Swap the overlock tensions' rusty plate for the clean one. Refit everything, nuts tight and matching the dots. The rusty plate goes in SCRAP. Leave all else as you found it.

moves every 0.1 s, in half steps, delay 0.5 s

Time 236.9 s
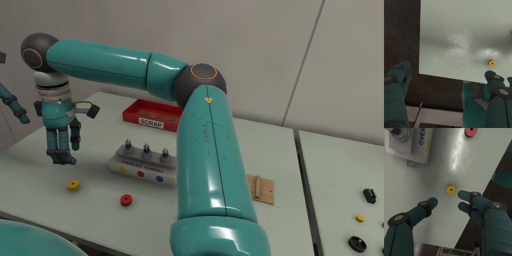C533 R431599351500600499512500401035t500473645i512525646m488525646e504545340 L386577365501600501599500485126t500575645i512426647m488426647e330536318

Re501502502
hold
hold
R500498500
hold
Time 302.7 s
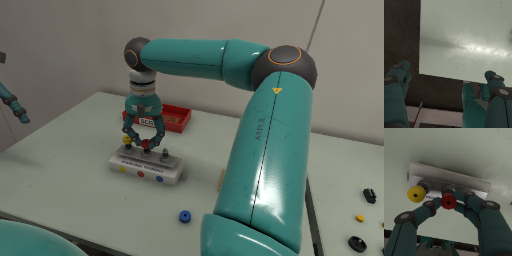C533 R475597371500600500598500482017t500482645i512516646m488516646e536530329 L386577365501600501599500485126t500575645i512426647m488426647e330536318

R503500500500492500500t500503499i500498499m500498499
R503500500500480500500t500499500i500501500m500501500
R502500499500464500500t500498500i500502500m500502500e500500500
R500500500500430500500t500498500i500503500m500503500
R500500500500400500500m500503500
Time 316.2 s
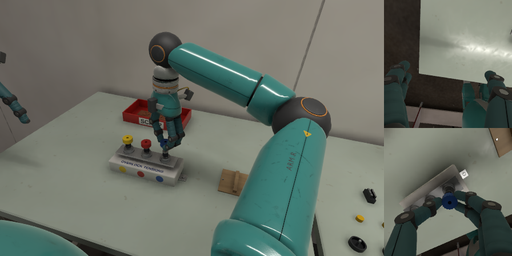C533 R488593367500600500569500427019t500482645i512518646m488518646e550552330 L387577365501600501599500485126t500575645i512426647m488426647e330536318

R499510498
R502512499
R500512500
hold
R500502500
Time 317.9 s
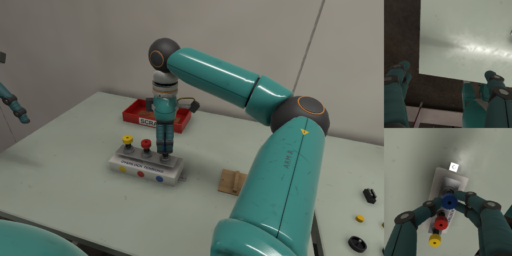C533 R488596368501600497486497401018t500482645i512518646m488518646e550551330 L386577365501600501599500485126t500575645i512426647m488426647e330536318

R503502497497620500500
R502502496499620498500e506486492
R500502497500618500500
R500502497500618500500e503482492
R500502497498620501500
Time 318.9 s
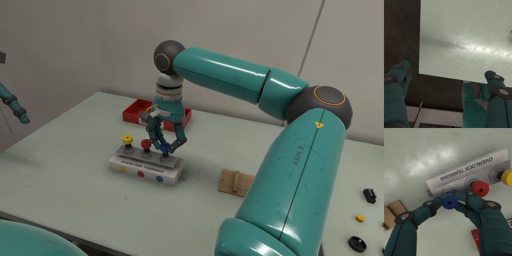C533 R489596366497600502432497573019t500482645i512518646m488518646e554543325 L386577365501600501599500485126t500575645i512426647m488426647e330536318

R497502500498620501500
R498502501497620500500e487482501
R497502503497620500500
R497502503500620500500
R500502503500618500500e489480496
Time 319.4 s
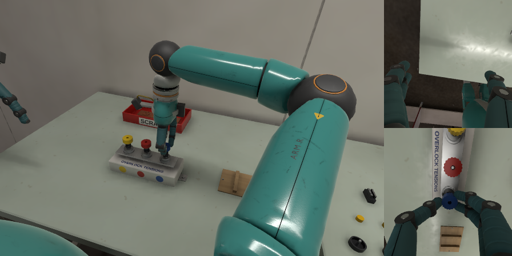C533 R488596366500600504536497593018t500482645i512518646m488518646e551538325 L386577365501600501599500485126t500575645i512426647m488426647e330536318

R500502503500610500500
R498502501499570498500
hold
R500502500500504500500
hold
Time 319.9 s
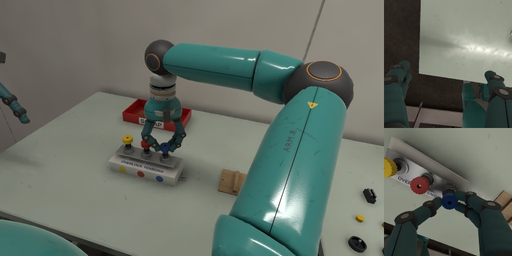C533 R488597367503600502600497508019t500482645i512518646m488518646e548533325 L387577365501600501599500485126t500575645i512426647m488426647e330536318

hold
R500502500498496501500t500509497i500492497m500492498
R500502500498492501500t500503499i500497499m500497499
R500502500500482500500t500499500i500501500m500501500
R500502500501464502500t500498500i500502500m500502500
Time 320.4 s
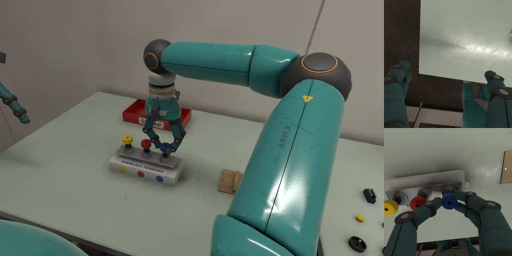C533 R488597367504600500594497466018t500482645i512518646m488518646e547532325 L386577365501600501599500485126t500575645i512426647m488426647e330536318

R500500500501428502500t500498500i500502500m500503500
R500500500501396502500e508512501
R502498499500382500500i500501500
R503498500500382500500i500501500
R503498500498382501500t500499500e510518502
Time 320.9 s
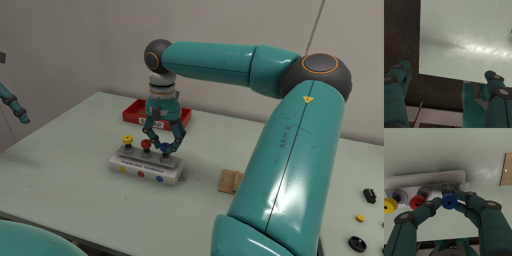C533 R488597367503600500597497475021t500481645i512519646m488519646e547533325 L386577365501600501599500485126t500575645i512426647m488426647e330536318

R503498500498380501500
R503498500500380500500e507514502
R503500500500382500500i500499500
R500500500500382500500
R500502500500380500500e500514506
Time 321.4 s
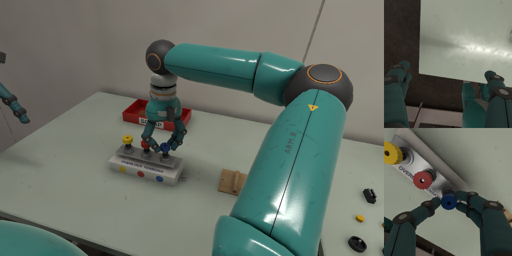C533 R488597367502600502581498558025t500479645i512521646m488521646e550537325 L386577365501600501599500485126t500575645i512426647m488426647e330536318

R500500500500380500500i500501500
R500500500500382497500i500501500
R498500501502382499500e497510505
R500500500500380500500
R500498500500382500500t500499500
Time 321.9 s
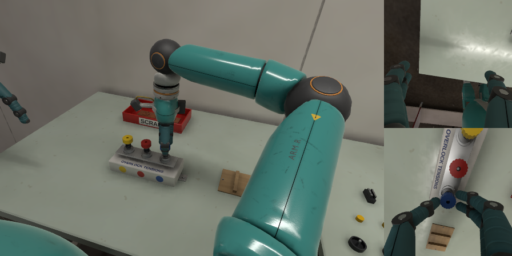C533 R488596367499600501472499596026t500478645i512521646m488521646e551542326 L387577365501600501599500485126t500575645i512426647m488426647e330536318

R500500500500382500500
R500502500502380499500e498510504
R500500500503380500500
R500500500501382502500
R500502500500382500500e498512504
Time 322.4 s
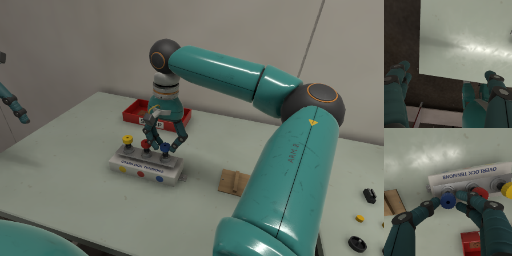C533 R489596367500600500401500516026t500478645i512521646m488521646e551546328 L386577365501600501599500485126t500575645i512426647m488426647e330536318

R500500500502382499500
R500500500502380499500
R500500500500380500500e501510502
R500500500501388502500
R500500500500432500500
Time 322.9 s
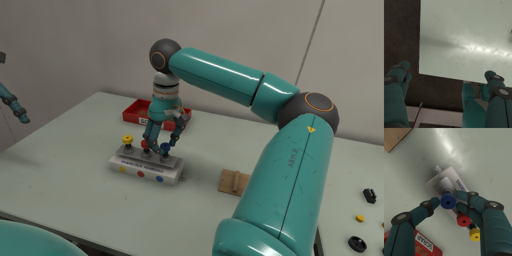C533 R488596367500600500442500418027t500477646i512521646m488521646e551550329 L387577365501600501599500485126t500575645i512426647m488426647e330536318

R500502500500476500500
hold
hold
R500498500500502500500t500504500i500496500m500496500
R500500500500506500500t500505500
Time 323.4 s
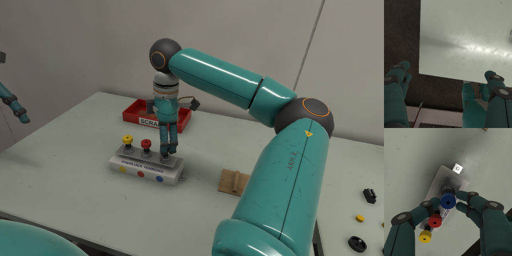C533 R489596367500600500542500409027t500477646i512522646m488521646e551553330 L387577365501600501599500485126t500575645i512426647m488426647e330536318

R500500500500520500500t500505500i500496500m500496500
R502500499499536498500t500502499i500501500m500500499
R502500499499570498500t500505498i500498499m500497499e499490498
R500500500500602500500t500510496i500494498m500494498
R500500500500616500500i500494498e503486495
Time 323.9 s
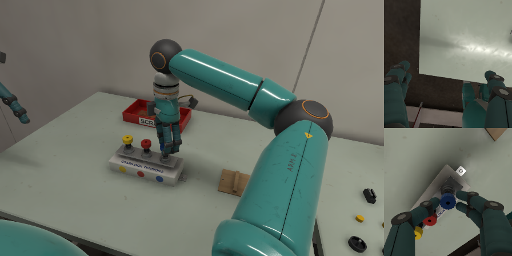C533 R488596367500600500546500411026t500477646i512521646m488521646e551553330 L387577365501600501599500485126t500575645i512426647m488426647e330536318

R500500497498618501500m500494498
R500500497498618501500t500509497i500495498m500494498
R499500498499620498500t500511496i500494498m500493498e499482496
R499500498499620498500
R499500498498620501500t500512496i500493498m500492498
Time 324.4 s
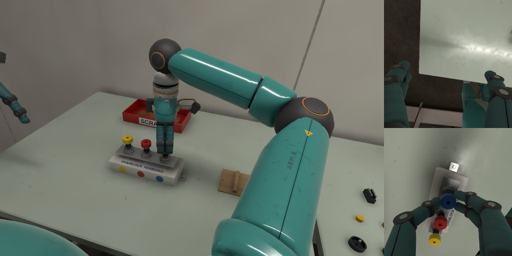C533 R488596367500600500485500401019t500481645i512517646m488517646e551551329 L386577365501600501599500485126t500575645i512426647m488426647e330536318

R500500500498618501500
R500500500500618500500e499482496
R498500501500618500500m500492497
R498500501498620501500
R498500501498620501500e499486496
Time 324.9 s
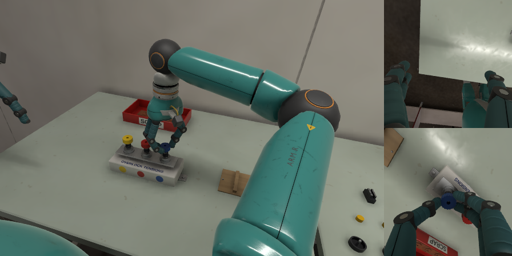C533 R489596367500600500404500471018t500481645i512516645m488516646e551547328 L386577365501600501599500485126t500575645i512426647m488426647e330536318

R498500501499618498500
R498500501499618498500
R501500502500620500500e498482494
R501500502500620500500
R501500502500620500500
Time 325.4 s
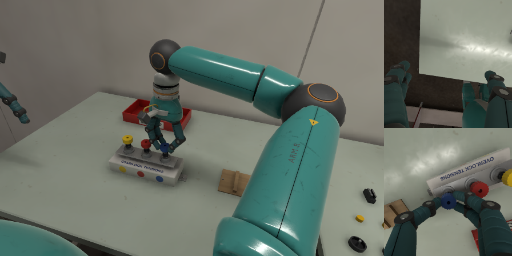C533 R488596367500600500432500573017t500482645i512516646m488516646e551543327 L387577365501600501599500485126t500575645i512426647m488426647e330536318

R501500502500618500500e498482494
R501500502498618501500
R501500502498620501500e496478493
R501500502499620498500
R503500500499618498500
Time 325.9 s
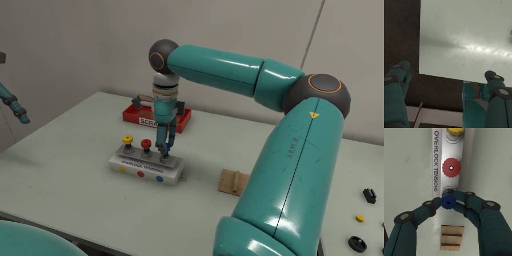C533 R488596367500600500536500593017t500481645i512516646m488516646e550539326 L386577365501600501599500485126t500575645i512426647m488426647e330536318

R503500500500610500500
R502500499500570500500
R502500499500526500500
hold
hold
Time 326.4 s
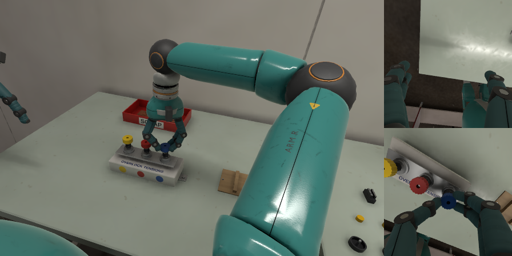C533 R488596367500600500600500508017t500481645i512516646m488516646e549534324 L386577365501600501599500485126t500575645i512426647m488426647e330536318

R502500499500496500500t500509496i500495498m500494498
R502500499500492500500t500503499i500498499m500498499
R502500499500482500500t500499500i500501500m500501500e499496498
R500500500500464500500t500498500i500502500m500502500
R500500500500430500500t500498500i500503500m500503500
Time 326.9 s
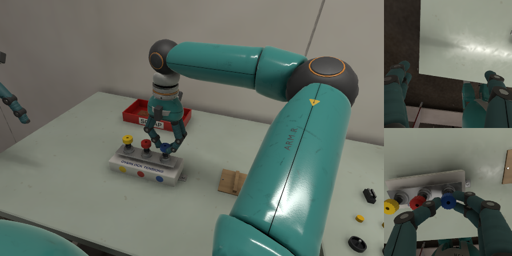C533 R488597367500600500594500466017t500481645i512516646m488516646e549533324 L386577365501600501599500485126t500575645i512426647m488426647e330536318

R500500500500398500500
R500500500500384500500e504514505
R500500500502382499500
R500500500503382500500
R500502500500382500500e504516505
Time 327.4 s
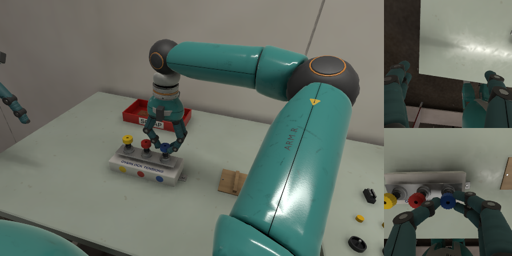C533 R488596367500600500599500488022t500479645i512518646m488517646e549534324 L386577365501600501599500485126t500575645i512426647m488426647e330536318

R500500500500380500500i500501501m500501501
R500498500500380500500
R500500500500382500500m500501501e504518505
R500500500501382502500i500501500m500501500
R500500500501382502500e504512502
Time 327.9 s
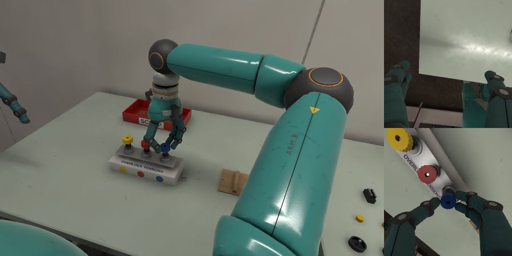C533 R488596367500600500566500575024t500478645i512519646m488519646e550538325 L386577365501600501599500485126t500575645i512426647m488426647e330536318

R500500500502380499500m500501500
R500500500502380499500
R500502500500382500500e503514503
R500500500500382500500
R500500500500380500500
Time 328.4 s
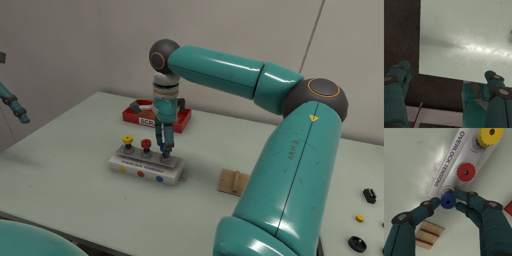C533 R488596367500600500451500587026t500478645i512521646m488520646e551543327 L386577365501600501599500485126t500575645i512426647m488426647e330536318

R500500500500380500500e500510503
R500500500501382502500
R500500500503382500500
R500500500502382499500e498512504
R500500500500382500500
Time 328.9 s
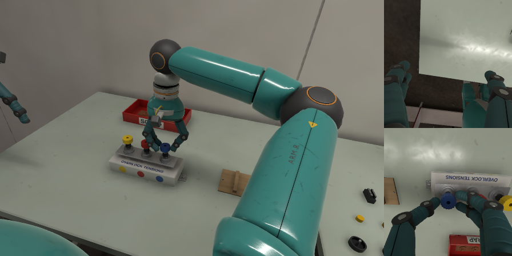C533 R488596367500600500400500494026t500478645i512521646m488521646e551548328 L387577365501600501599500485126t500575645i512426647m488426647e330536318

R500500500500382500500e501510502
R500502500501380502500
R499500498501388502500
R499500498502430499500
hold
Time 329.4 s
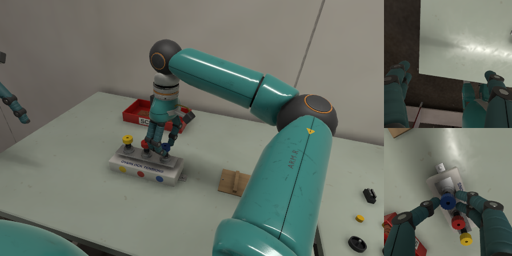C533 R489596367500600500462500408026t500478645i512521646m488521646e551551329 L387577365501600501599500485126t500575645i512426647m488426647e330536318

R500500500500496500500
hold
hold
R500500500500504500500t500504500i500496500m500496500
R500500500500508500500t500505500m500495500e499492498
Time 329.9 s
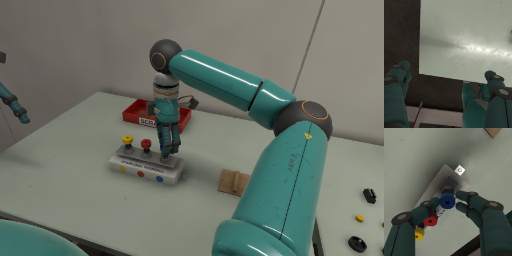C533 R488596367500600500546500411026t500477646i512521646m488521646e551553330 L387577365501600501599500485126t500575645i512426647m488426647e330536318

R500500500500518500500t500501500i500496500e500488497
R502500499500536500500t500502499i500500499m500500499
R502500499500570500500t500507498i500497499m500498499
R500500500500602500500t500512496i500494498m500494498
R500500500497616500500t500514495i500492498m500493498
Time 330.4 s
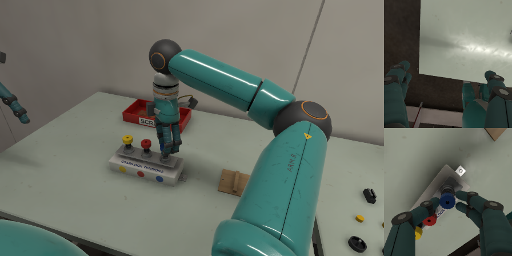C533 R488596367500600500545500411024t500479646i512520646m488520647e551553330 L386577365501600501599500485126t500575645i512426647m488426647e330536318

R502500499497618500500t500514495i500491498m500492498e503486495
R502500499500618500500i500491497
R500500497500620500500
R500500497497620500500e503488495
R500500497497620500500
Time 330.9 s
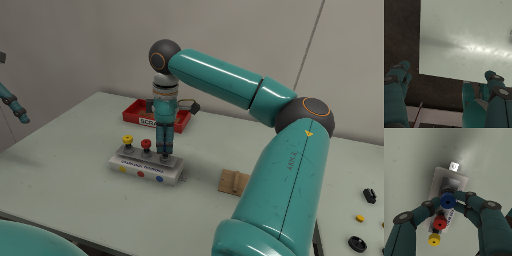C533 R488596367500600500485500401019t500480646i512517646m488516646e551551329 L386577365501600501599500485126t500575645i512426647m488426647e330536318

R500500497499618498500e500482494
R500500497500618500500
R499500498500620500500
R499500498498620501500e499484496
R499500498498620501500
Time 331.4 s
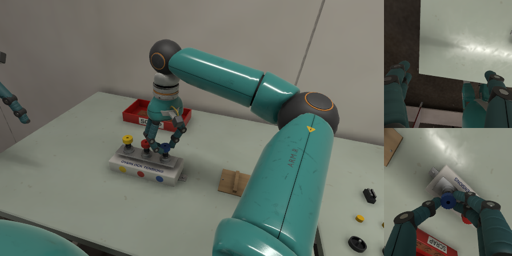C533 R488597367500600500404500470018t500481645i512517646m488515646e551548328 L387577365501600501599500485126t500575645i512426647m488426647e330536318

R499500498498620501500t500510496i500492497m500494497
R500500500499618498500t500511496i500491497m500493497e495482497
R500500500499618498500t500512496
R498500501500618500500
R500500500498618501500e498482494
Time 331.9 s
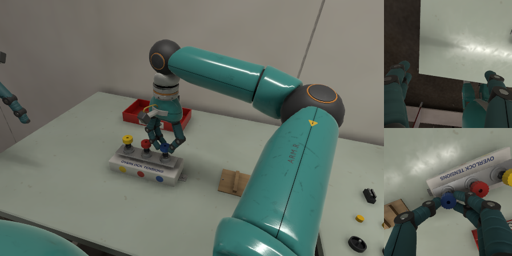C533 R489597367500600500432500573018t500481645i512517646m488516646e551543327 L387577365501600501599500485126t500575645i512426647m488426647e330536318

R500500500498620501500
R500500500500620500500t500511496i500492497m500494498
R501500502500618500500
R501500502499620498500e495480494
R501500502497620500500
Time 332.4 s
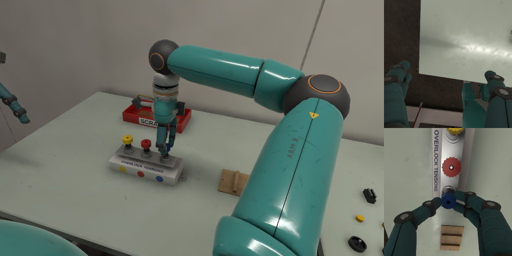C533 R488597367500600500536500593018t500481645i512517646m488516646e551539326 L386577365501600501599500485126t500575645i512426647m488426647e330536318

R501500502500610500500t500512495i500491497m500493498
R501500502500568500500t500513495
R503500500500524500500
hold
R503500500500500500500
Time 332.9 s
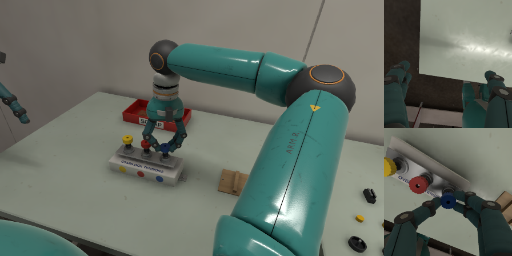C533 R488597367500600500600500508018t500481646i512517646m488515646e549535324 L386577365501600501599500485126t500575645i512426647m488426647e330536318

Rt500510497i500493498m500495498
R503500500500498500500t500503499i500498499m500498499
R503500500500494500500t500499500i500501500m500501500
R500500500500480500500t500498500i500502500m500502500
R500500500500462500500t500498500i500503500m500503500e498500501
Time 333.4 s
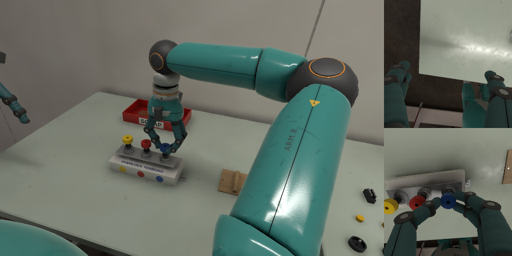C533 R488597367500600500594500466018t500481645i512517646m488515646e549534324 L386577365501600501599500485126t500575645i512426647m488426647e330536318

R500500500500430500500i500502500
R500500500502400499500i500501500
R500502500502388499500m500502500e504516505
R500500500500386500500
R500500500500384500500
R500500500501384502500m500501501e504516505
